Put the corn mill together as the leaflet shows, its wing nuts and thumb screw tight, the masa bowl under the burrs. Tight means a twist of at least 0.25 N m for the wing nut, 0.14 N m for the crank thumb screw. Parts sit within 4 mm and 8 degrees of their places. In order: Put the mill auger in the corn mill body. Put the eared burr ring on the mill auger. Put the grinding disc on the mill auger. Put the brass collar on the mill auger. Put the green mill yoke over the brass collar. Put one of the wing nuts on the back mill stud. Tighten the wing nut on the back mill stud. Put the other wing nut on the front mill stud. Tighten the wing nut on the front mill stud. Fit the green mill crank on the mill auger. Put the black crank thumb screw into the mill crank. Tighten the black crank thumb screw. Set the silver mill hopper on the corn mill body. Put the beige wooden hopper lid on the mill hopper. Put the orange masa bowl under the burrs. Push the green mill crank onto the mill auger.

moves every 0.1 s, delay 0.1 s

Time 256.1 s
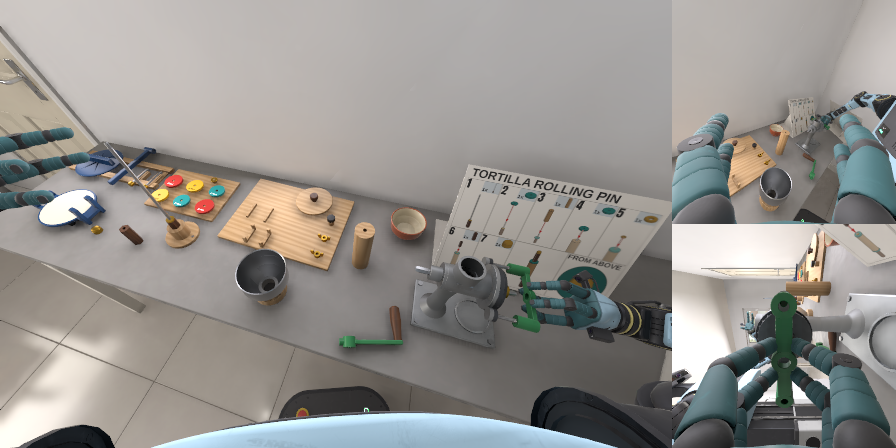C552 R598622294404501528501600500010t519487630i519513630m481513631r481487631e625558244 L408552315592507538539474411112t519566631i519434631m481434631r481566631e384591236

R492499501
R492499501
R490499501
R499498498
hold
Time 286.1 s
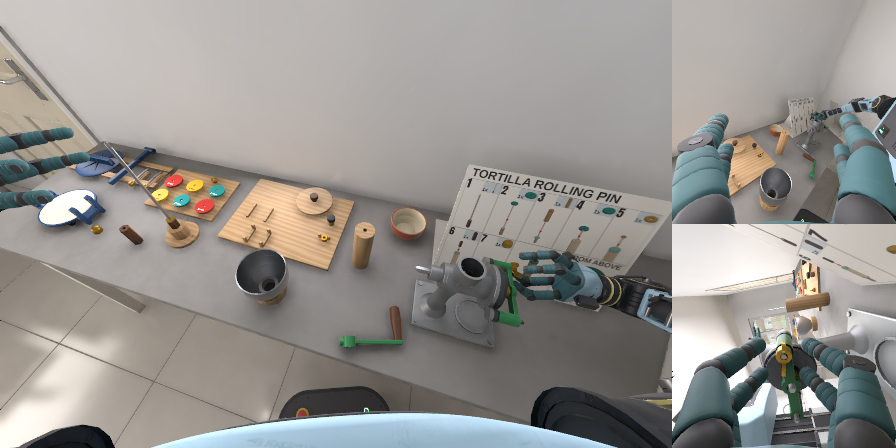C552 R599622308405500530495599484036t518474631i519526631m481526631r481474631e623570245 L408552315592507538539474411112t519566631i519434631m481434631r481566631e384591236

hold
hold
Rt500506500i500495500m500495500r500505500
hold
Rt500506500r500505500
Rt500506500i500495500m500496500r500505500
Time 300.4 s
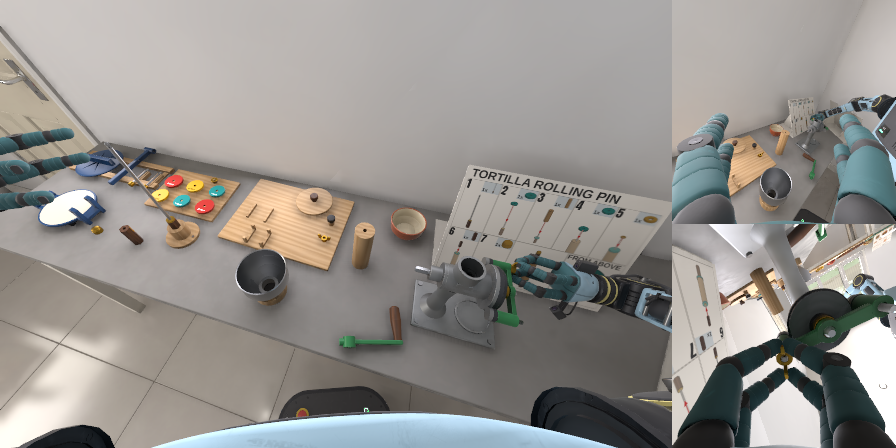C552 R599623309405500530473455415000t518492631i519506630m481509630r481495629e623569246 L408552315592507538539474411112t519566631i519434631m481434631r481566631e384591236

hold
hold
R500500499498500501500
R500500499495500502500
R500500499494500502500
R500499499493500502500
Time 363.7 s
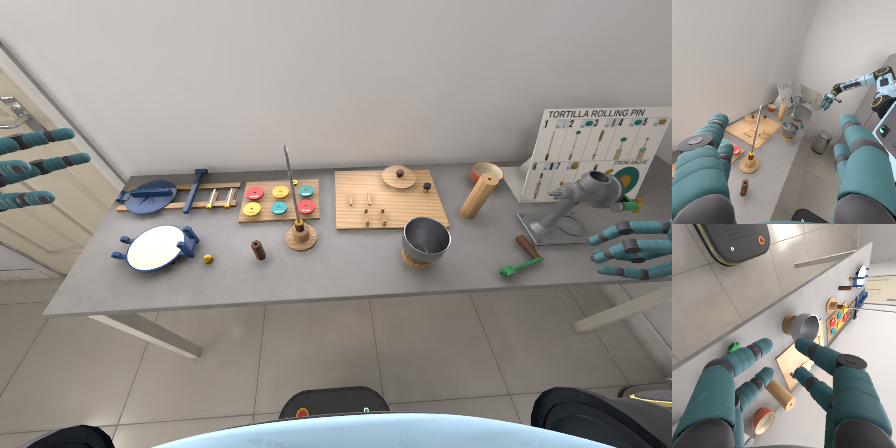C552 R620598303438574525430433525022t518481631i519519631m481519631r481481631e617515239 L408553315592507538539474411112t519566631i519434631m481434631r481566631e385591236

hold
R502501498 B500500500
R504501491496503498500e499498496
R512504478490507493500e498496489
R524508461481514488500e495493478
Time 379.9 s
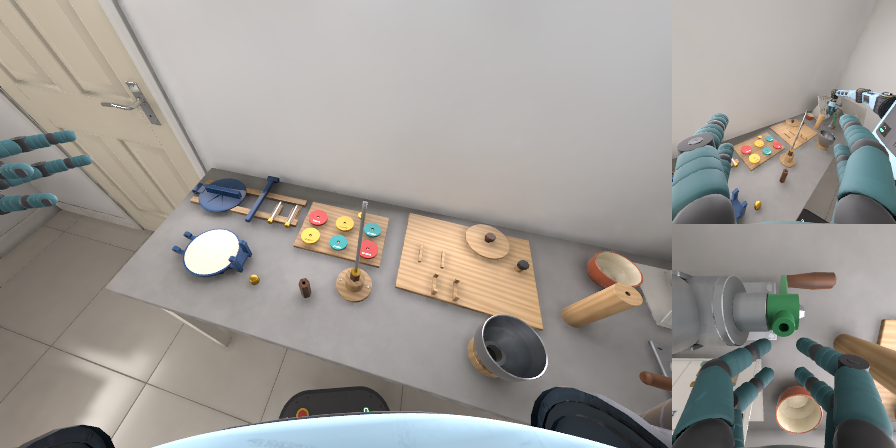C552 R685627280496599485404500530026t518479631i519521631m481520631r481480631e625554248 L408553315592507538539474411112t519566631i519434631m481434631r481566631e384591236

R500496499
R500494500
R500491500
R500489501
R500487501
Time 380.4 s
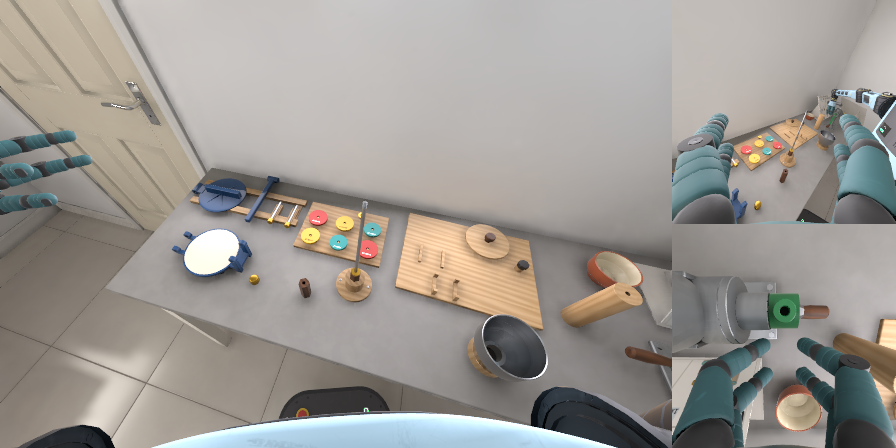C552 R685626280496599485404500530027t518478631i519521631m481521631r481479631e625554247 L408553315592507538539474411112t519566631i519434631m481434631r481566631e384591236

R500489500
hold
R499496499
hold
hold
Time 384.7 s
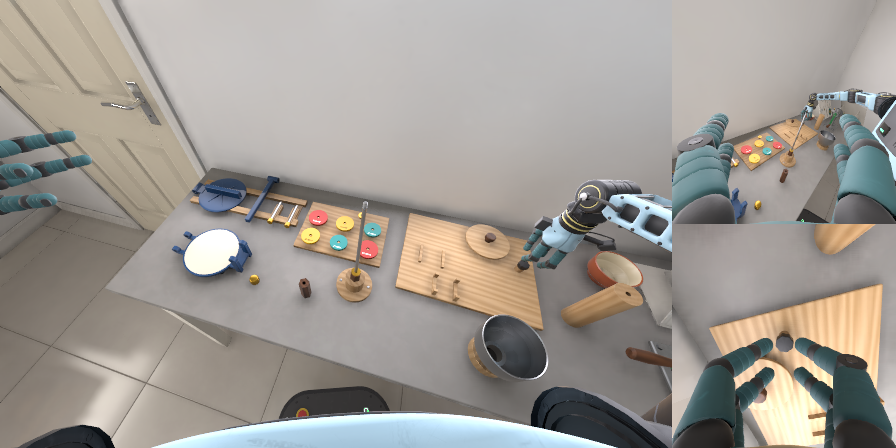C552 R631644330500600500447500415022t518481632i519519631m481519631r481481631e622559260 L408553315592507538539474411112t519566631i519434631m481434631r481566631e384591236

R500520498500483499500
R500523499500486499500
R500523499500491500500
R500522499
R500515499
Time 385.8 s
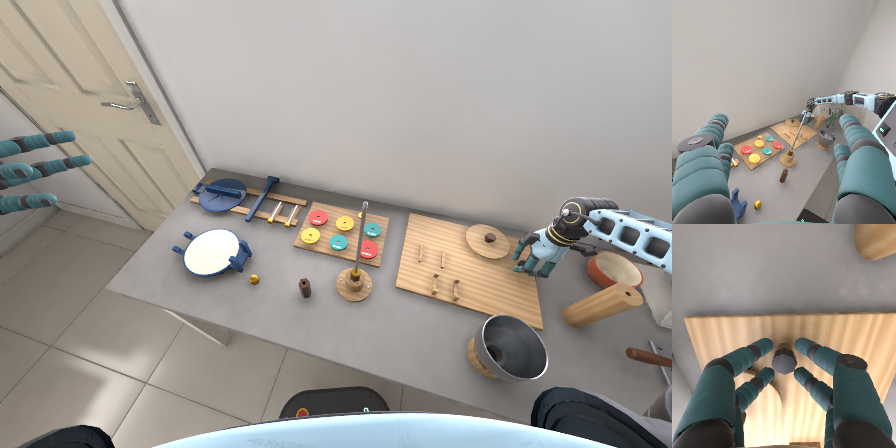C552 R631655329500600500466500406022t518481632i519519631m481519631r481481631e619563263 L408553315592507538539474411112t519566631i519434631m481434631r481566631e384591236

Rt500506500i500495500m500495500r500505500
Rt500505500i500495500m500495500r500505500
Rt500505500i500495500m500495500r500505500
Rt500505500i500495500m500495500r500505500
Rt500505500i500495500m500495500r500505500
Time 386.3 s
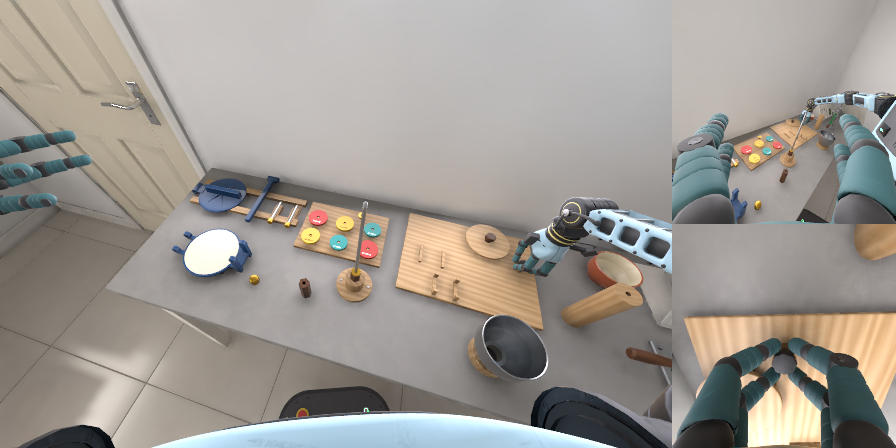C552 R631655329500600500466500406005t518490631i519511631m481511631r481489631e619563263 L408553315592507538539474411112t519566631i519434631m481434631r481566631e384591236

Rt500505500i500495500m500495500r500505500
Ri500495500m500495500r500505500
Rt500505497i500492496m500492496r500508496
Rt500516491i500476486m500476486r500523486
Rt500524485i500465475m500465475r500534475
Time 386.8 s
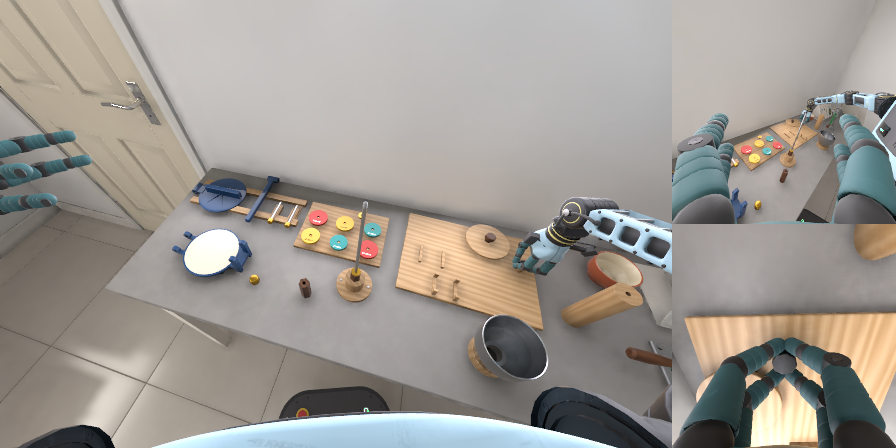C552 R631655329500600500466500406000t518495631i519507631m481507631r481494631e619563263 L408553315592507538539474411112t519566631i519434631m481434631r481566631e384591236

R500493499t500525484i500464473m500465473r500535473
R500482499r500534474
R501470497500497499500m500466474
R504464494500491499500
R510459488500481500500
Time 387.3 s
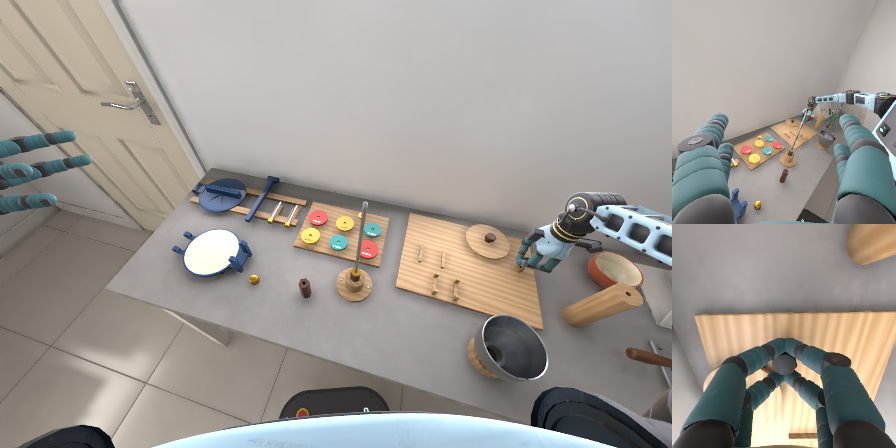C552 R631650329500600501467501406000t519496630i519506631m481505630r481495630e620561261 L408553315592507538539474411112t519566631i519434631m481434631r481566631e384591236

R518455482500469500500
R524451475500460500500
R529450469500455499500
R532451465500453499500e508486462
R535453462499452499500e506489462
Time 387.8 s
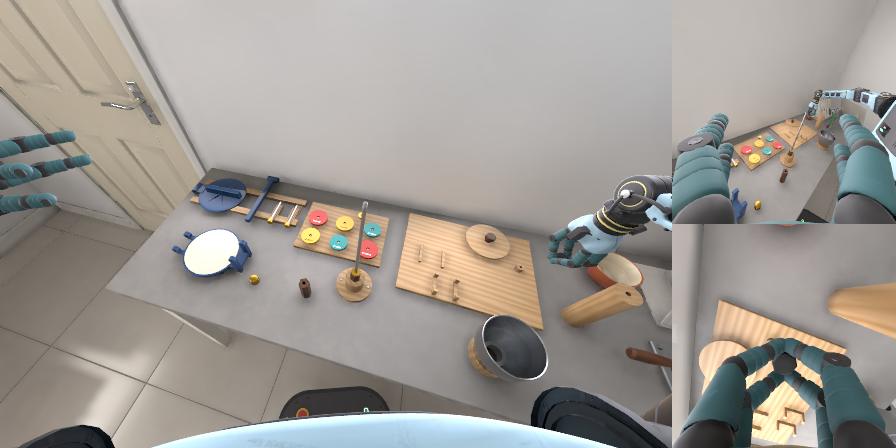C552 R639632321501600501511501401000t519496630i519506631m481505630r481495630e625554250 L408553315592507538539474411112t519566631i519434631m481434631r481566631e384591236

R536458460499451500500e504493462 Le499502502
R537462457499451500500e502494463
R538468455499451499500e501495465
R538474452498451499500
R539479450498451499500
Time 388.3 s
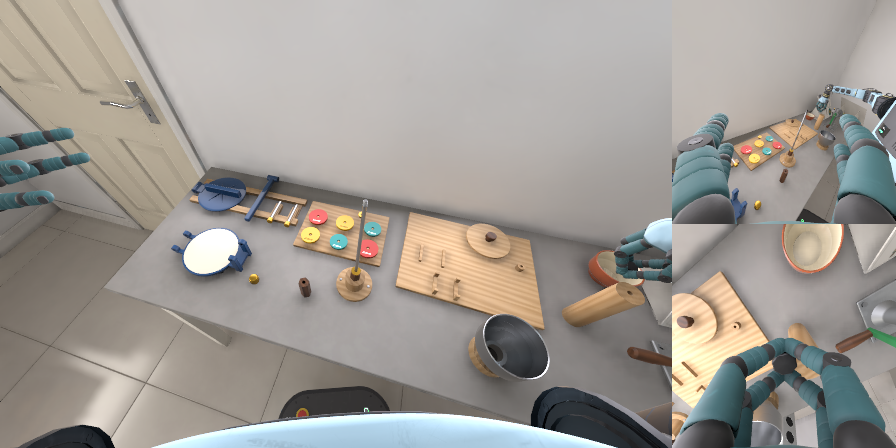C552 R653615305502600502570500429000t519496630i519506631m481505630r481495630e626550234 L408552315592507538539474411112t519566631i519434631m481434631r481566631e384591236

R539483449498451499500
R539486447498451499500
R539489446498451499500e495498473
R539490445498452499500e495499476
R538492447498454499500e496500481
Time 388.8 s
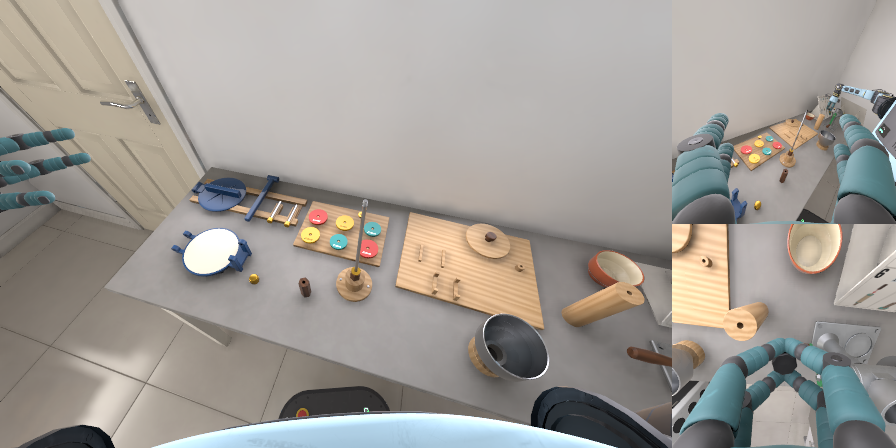C552 R668609285502600501599498487000t519496630i519506631m481505630r481495630e624548222 L408553315592507538539474411112t519566631i519434631m481434631r481566631e384591237

R534493452498459499500e496498485
R528495460498466499500e496499488
R519496471498475499500
R511497483
hold
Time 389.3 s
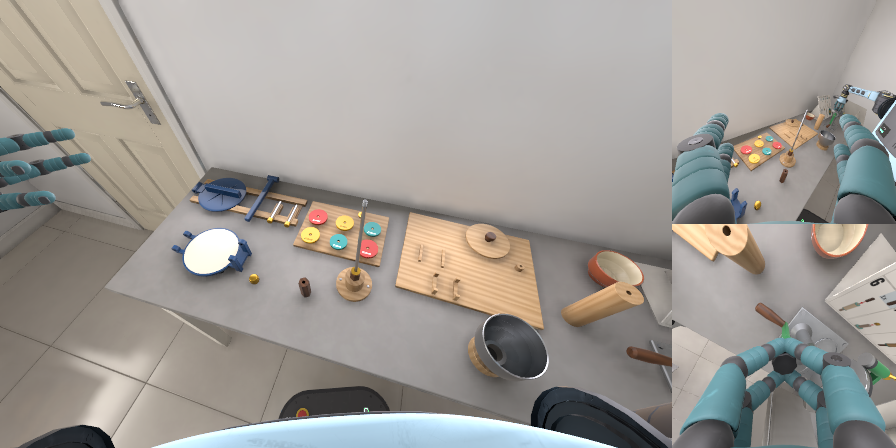C552 R680607268503600500593497536000t519496630i519506631m481505630r481495630e623548216 L408553315592507538539474411112t519566631i519434631m481434631r481566631e384591237

hold
hold
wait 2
R499502499
R498504500
R498506500
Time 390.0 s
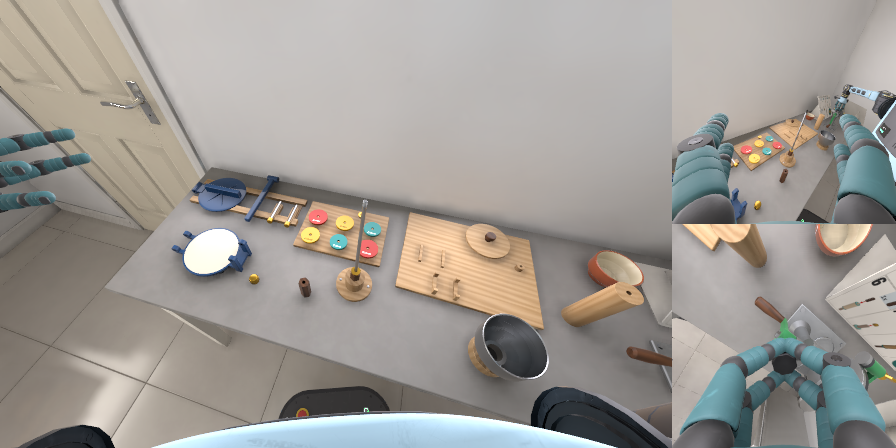C552 R681607267503600499592497539000t519496630i519506631m481505630r481495630e623548216 L408553315592507538539474411112t519566631i519434631m481434631r481566631e384591237

R499507500
R499507499
R499507499
R499506499
R500506499
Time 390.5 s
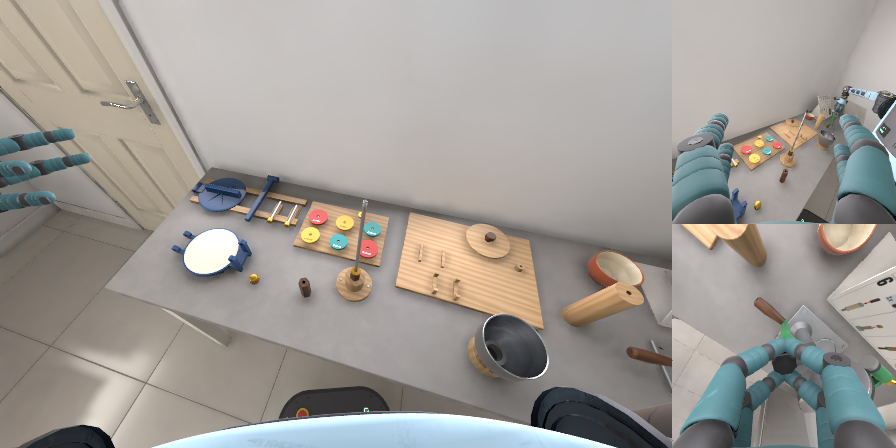C552 R680610267503600499592497539000t519496630i519506631m481505630r481495630e623548216 L408553315592507538539474411112t519566631i519434631m481434631r481566631e384591237

R500499499
hold
hold
hold
hold
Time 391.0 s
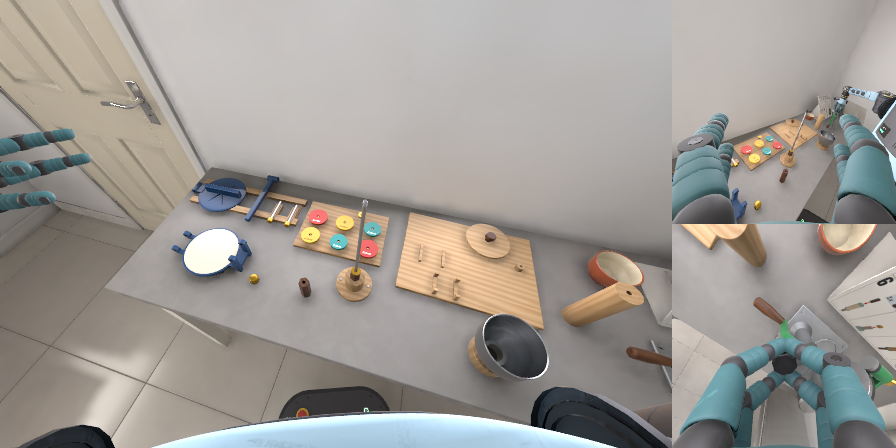C552 R680610267503600499592497539000t519497630i519506631m481505630r481495630e623548216 L408553315592507538539474411112t519566631i519434631m481434631r481566631e384591237

hold
hold
hold
hold
hold
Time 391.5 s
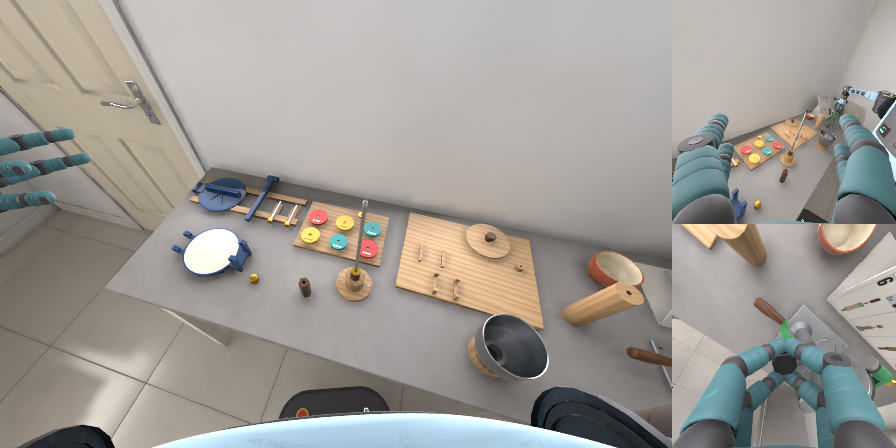C552 R680610267503600499592497539000t519497630i519506631m481505630r481495630e623548216 L408553315592507538539474411112t519566631i519434631m481434631r481566631e384591237

R499500500
hold
hold
hold
R498500499
R498500498
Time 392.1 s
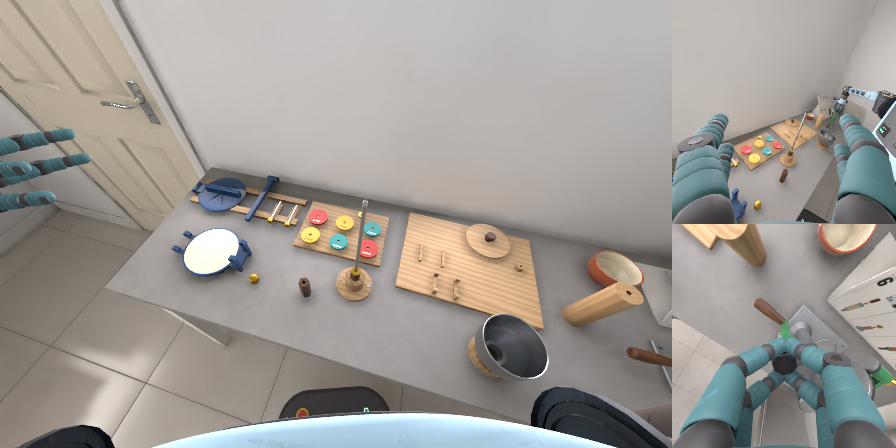C552 R680610268503600499592497539000t519497630i519506631m481505630r481496630e623548216 L408553315592507538539474411112t519566631i519434631m481434631r481566631e384591237

R499500497
hold
R502500498
R502500499
R502500500
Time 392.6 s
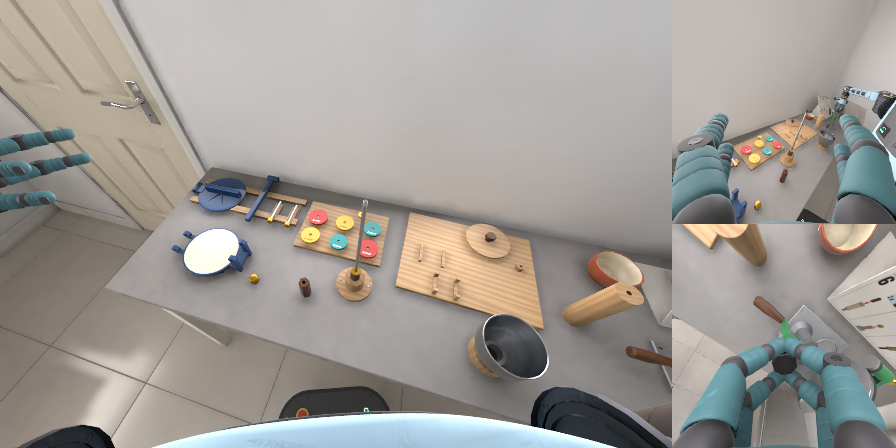C552 R680610267503600499592497539000t519497630i519506631m481505630r481495630e623548216 L408553315592507538539474411112t519566631i519434631m481434631r481566631e384591237

R501500501
R500500502
R499500502
R498500501
R497500500
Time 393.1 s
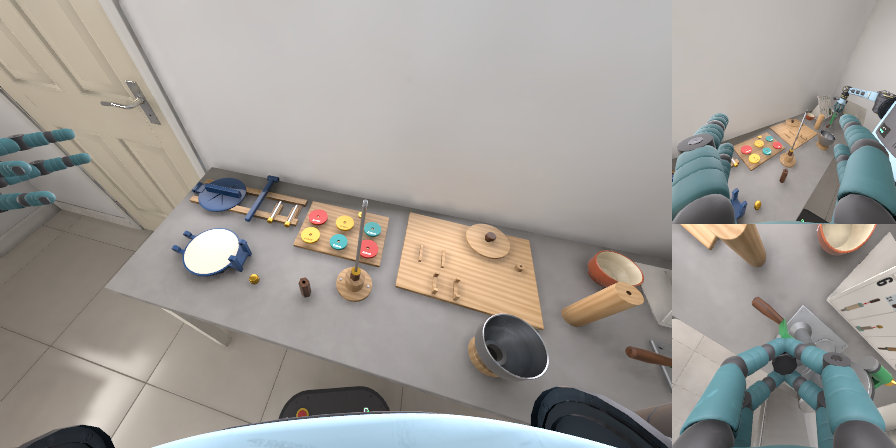C552 R681610268503600499592497539000t519497630i519506631m481505630r481496630e623548217 L408553315592507538539474411112t519566631i519434631m481434631r481566631e384591237

R497500498
hold
R500500498
R501501498
R501503499
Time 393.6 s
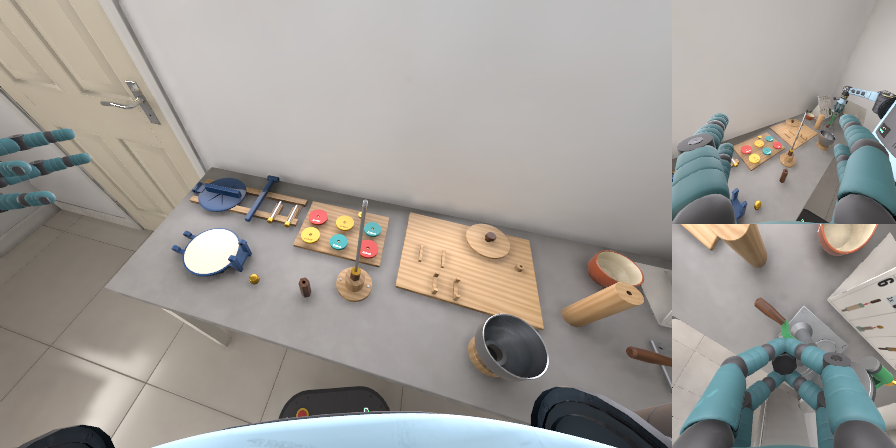C552 R680610267503600499592497539000t519497630i519506631m481505630r481496630e623548216 L408553315592507538539474411112t519566631i519434631m481434631r481566631e384591237

R501505499
R500506499
R500499499
hold
hold
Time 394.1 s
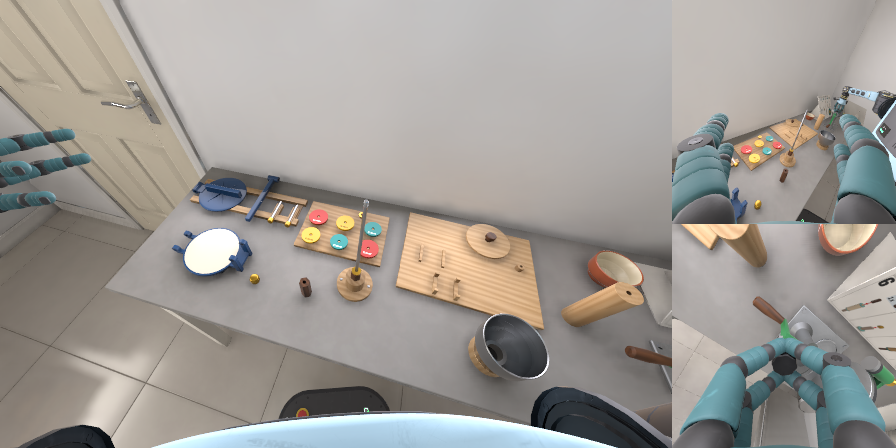C552 R681611267503600500592497539000t519497630i519506631m481505630r481496630e623548216 L408553315592507538539474411112t519566631i519434631m481434631r481566631e384591237

hold
hold
hold
hold
hold
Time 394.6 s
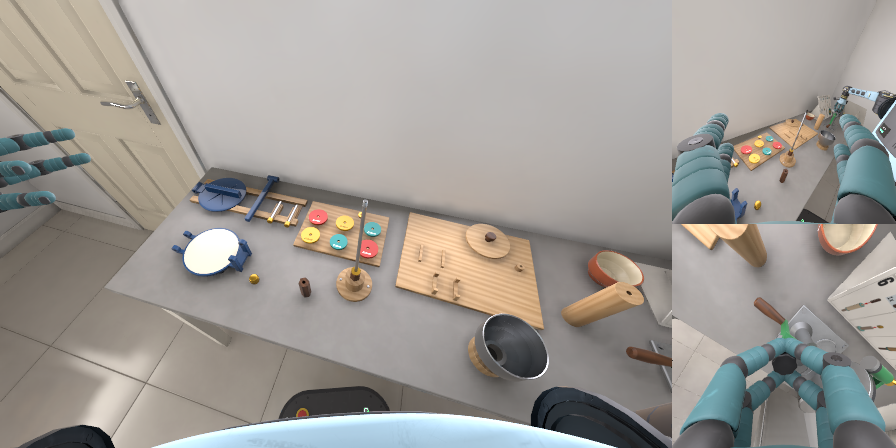C552 R680610267503600499592497539000t519497630i519506631m481505630r481496630e623548216 L408553315592507538539474411112t519566631i519434631m481434631r481566631e384591237

R500500499
hold
R500501499
hold
hold
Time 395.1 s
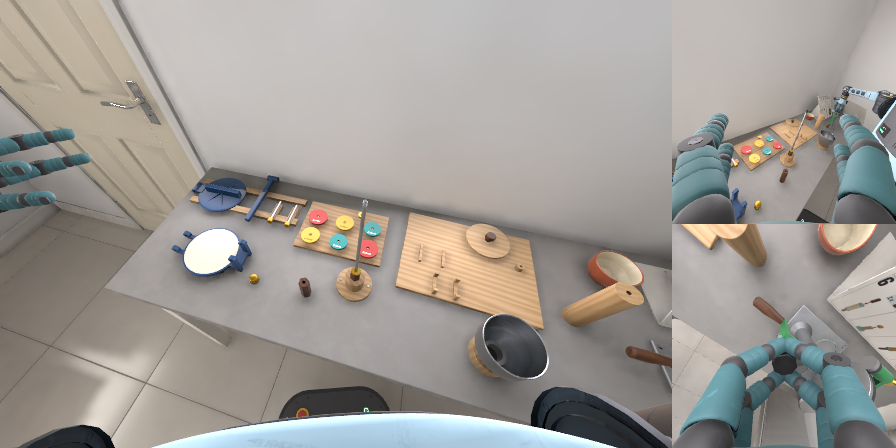C552 R680611267503600499592497539000t519497630i519506631m481505630r481496630e623548216 L408553315592507538539474411112t519566631i519434631m481434631r481566631e384591237

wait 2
R500500499
R500499500
hold
R500498499
R500498497
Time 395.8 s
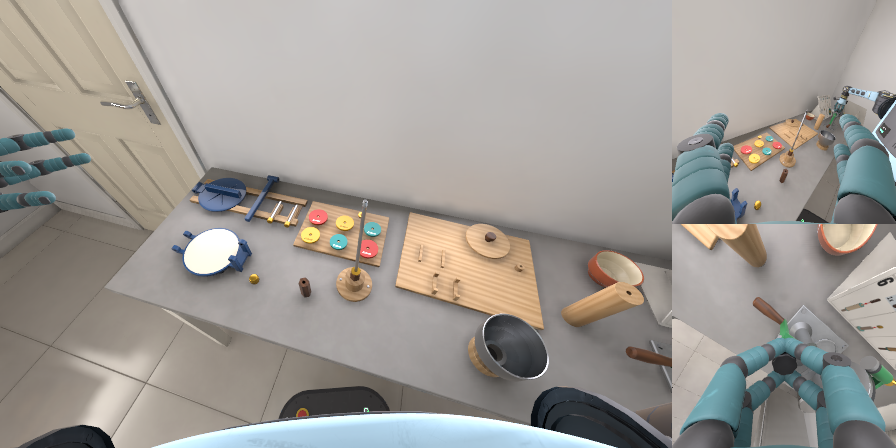C552 R680610268503600499592497539000t519497630i519506631m481505630r481496630e623547216 L408553315592507538539474411112t519566631i519434631m481434631r481566631e384591237

hold
R499500497
hold
R499501499
hold
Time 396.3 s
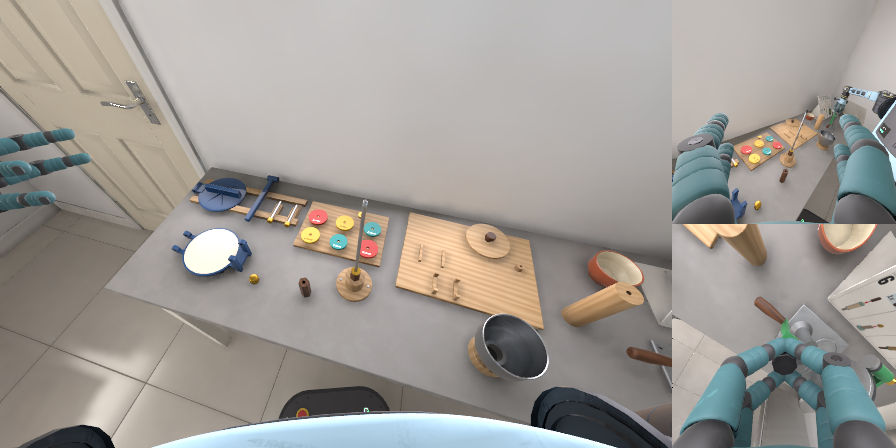C552 R680610267503600499592497539000t519497630i519506631m481505630r481496630e623547216 L408553315592507538539474411112t519566631i519434631m481434631r481566631e384591237

R500501500
R500502500
hold
R499501500
R499500500
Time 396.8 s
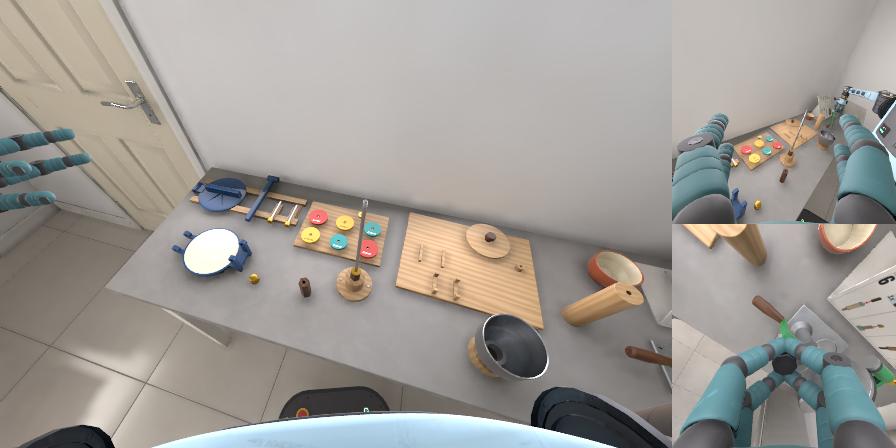C552 R681611267503600499592497539000t519497630i519506631m481505630r481496630e623547216 L408553315592507538539474411112t519566631i519434631m481434631r481566631e384591237

R498499501
hold
R499499502
R500498501
hold
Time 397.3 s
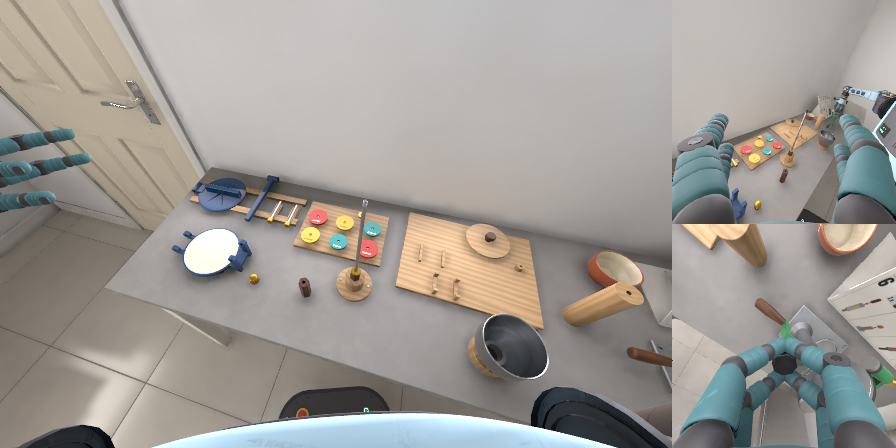C552 R680610268503600499592497539000t519497630i519506631m481505630r481496630e623547216 L408553315592507538539474411112t519566631i519434631m481434631r481566631e384591237

R500499499
R499501499
hold
R499501499
R500501499
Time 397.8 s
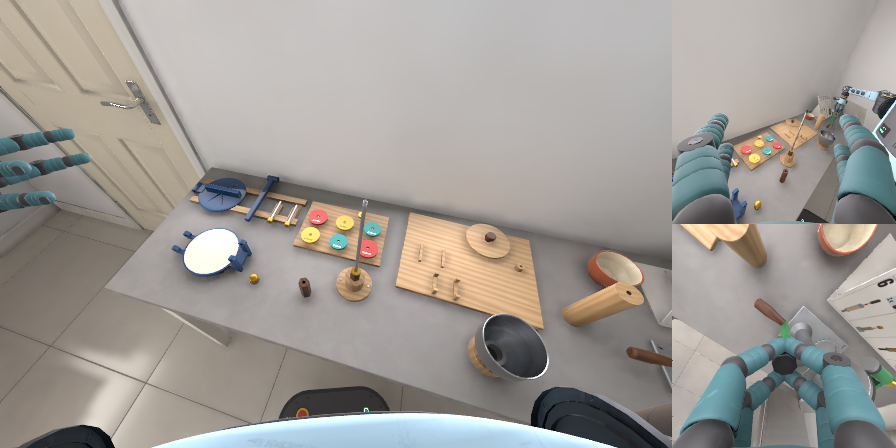C552 R680610268503600499592497539000t519497630i519506631m481505630r481496630e623547216 L408553315592507538539474411112t519566631i519434631m481434631r481566631e384591237

hold
R500501499
hold
R501499499
R502499499
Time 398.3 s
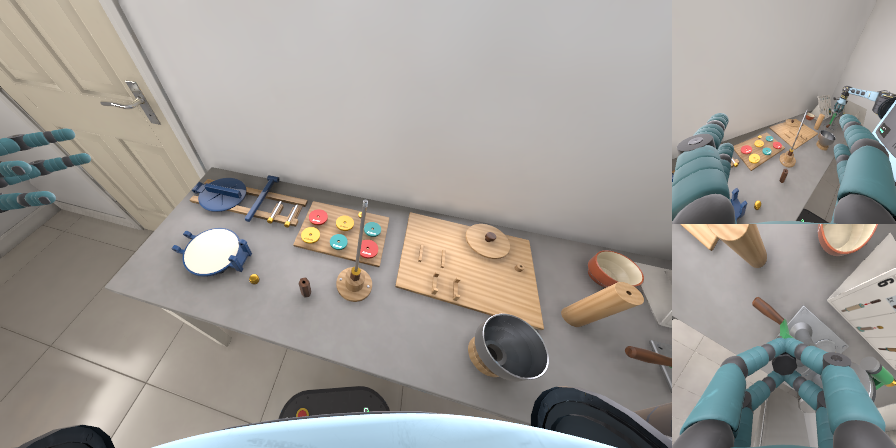C552 R680611268503600499592497539000t519497630i519506631m481505630r481496630e623547216 L408553315592507538539474411112t519566631i519434631m481434631r481566631e384591237

hold
R501498499
R501498498
R500499498
R500500498
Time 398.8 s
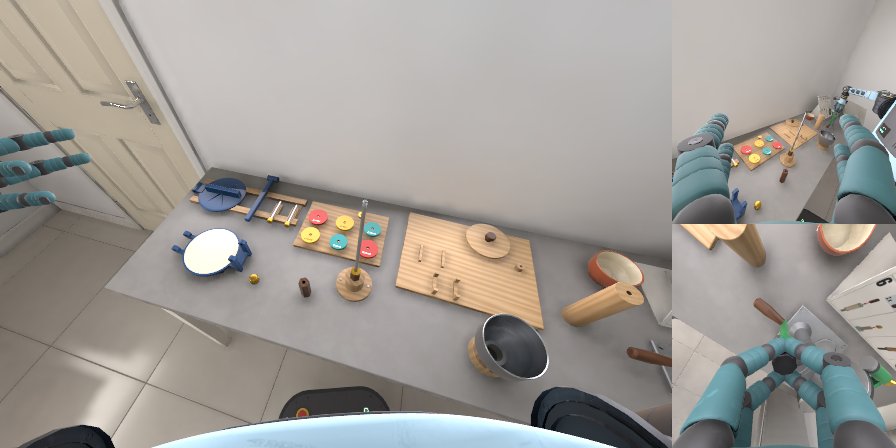C552 R681610268503600499592497539000t519497630i519506631m481505630r481496630e623547217 L408553315592507538539474411112t519566631i519434631m481434631r481566631e384591237

R500501499
R500501499
R499501499
R499501499
R500501499
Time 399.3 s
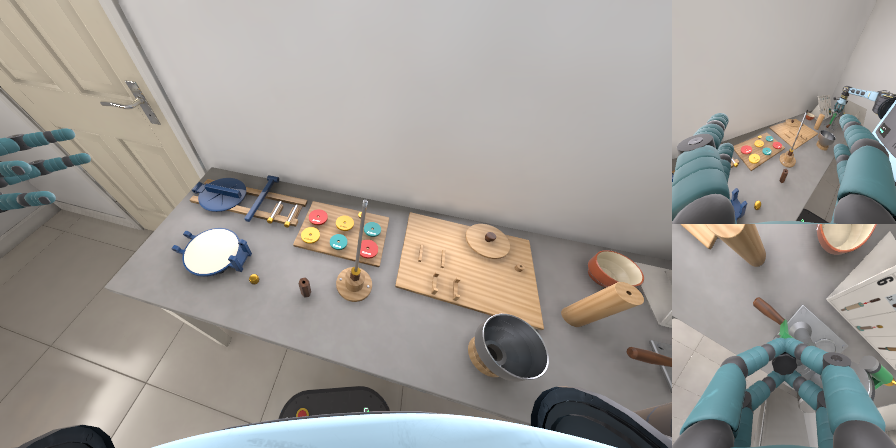C552 R681611267503600499592497539000t519497630i519506631m481505630r481496630e623547217 L408553315592507538539474411112t519566631i519434631m481434631r481566631e384591237

R500501499
R500501500
R500502500
hold
R500501499
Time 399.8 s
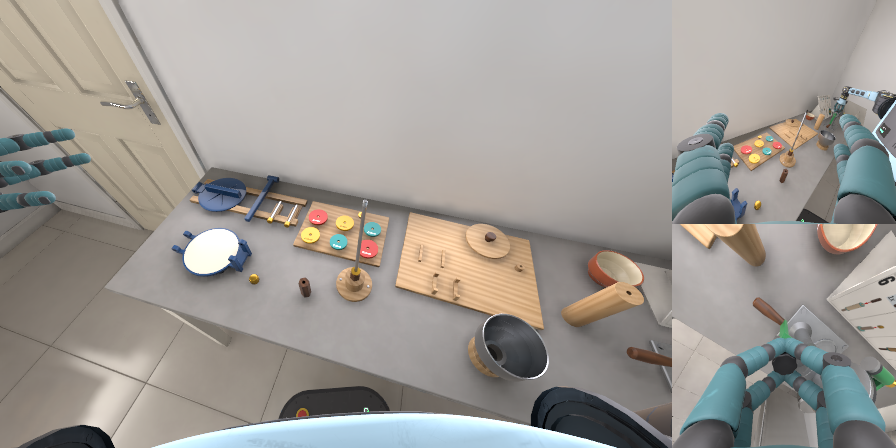C552 R681612267503600499592497539000t519497630i519506631m481505630r481496630e623547217 L408553315592507538539474411112t519566631i519434631m481434631r481566631e384591237

R499501499
R499501499
R499502499
hold
R500501499
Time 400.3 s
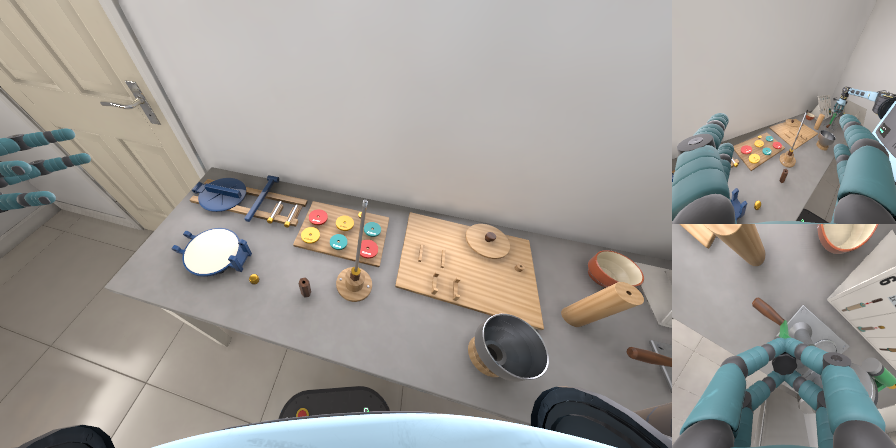C552 R681612267503600499592497539000t519497630i519506631m481505630r481496630e623548217 L408553315592507538539474411112t519566631i519434631m481434631r481566631e384591237

R500501499
R500501499
R500502499
hold
R499502499
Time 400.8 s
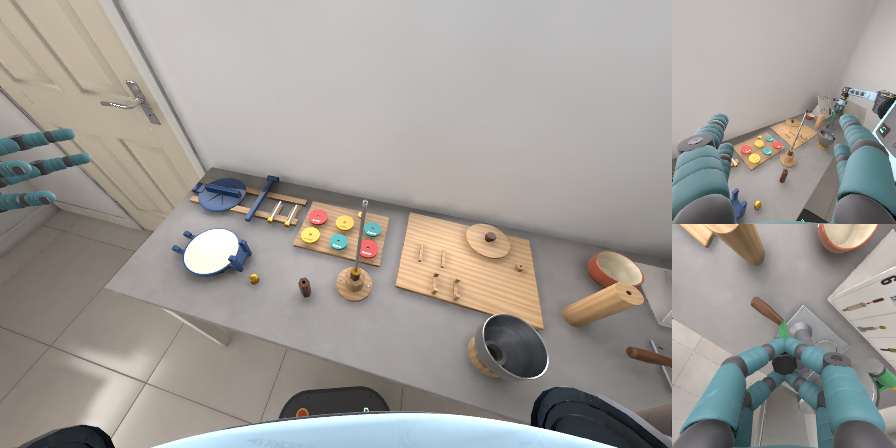C552 R681613267503600499592497539000t519497630i519506631m481505630r481496630e623548217 L408553315592507538539474411112t519566631i519434631m481434631r481566631e384591237

hold
R499503500
R500502500
hold
hold
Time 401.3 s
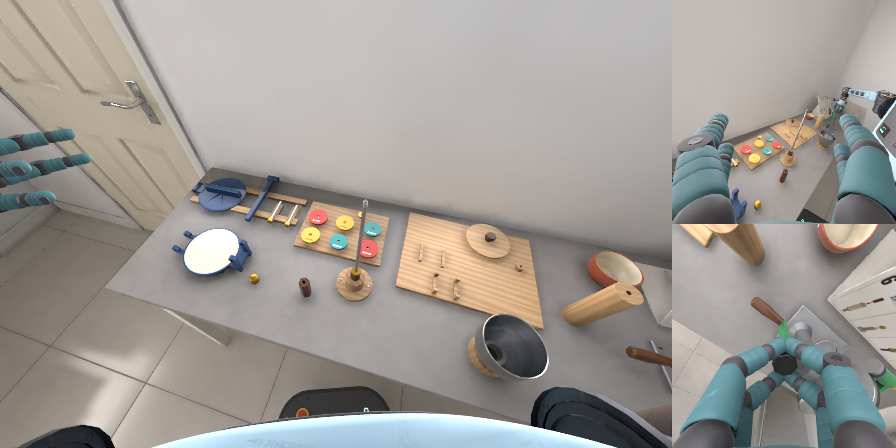C552 R681613268503600500592497539000t519497630i519506631m481505630r481496630e623548217 L408553315592507538539474411112t519566631i519434631m481434631r481566631e384591237

hold
R500501499
R500500500
hold
hold
hold
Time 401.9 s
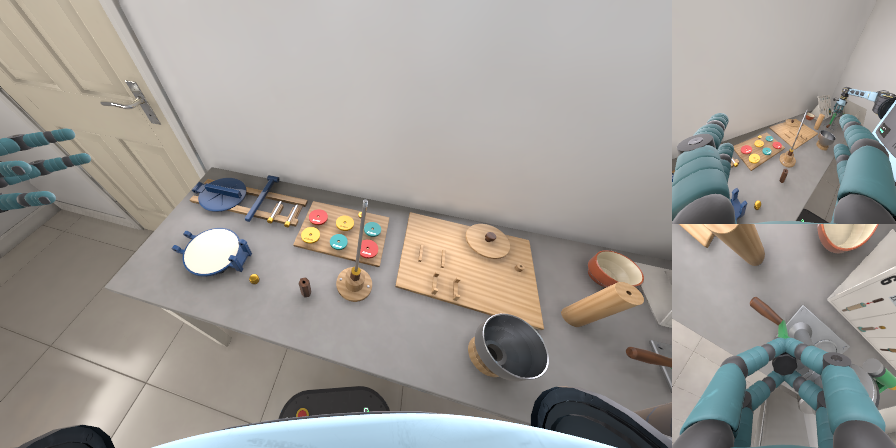C552 R681613268503600499592497539000t519497630i519506631m481505630r481496630e623548217 L408553315592507538539474411112t519566631i519434631m481434631r481566631e384591237

hold
R500500499501511500500
R500500499501524500500
R500500499501542500500
R500500500502556499500
R500500500502565499500e500499500
